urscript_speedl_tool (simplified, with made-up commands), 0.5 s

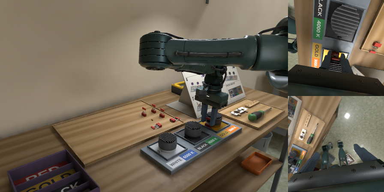R 714 136 836, 0 100 0, 100 0 -8, 110. L 250 400 767, 0 100 0, -63 0 77, 28. Base. Camera 447, 1 37 93, 100 -1 0

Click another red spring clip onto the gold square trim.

right: speedl(in_tool([0.000, 0.000, 0.000, 0.00, 0.00, 0.00]), a=5)
right: rq_move(0)
left: speedl(in_tool([0.053, 0.113, -0.092, 0.00, 0.00, 0.00]), a=5)
left: rq_move(175)
set_base([0.000, 0.000, 0.000])
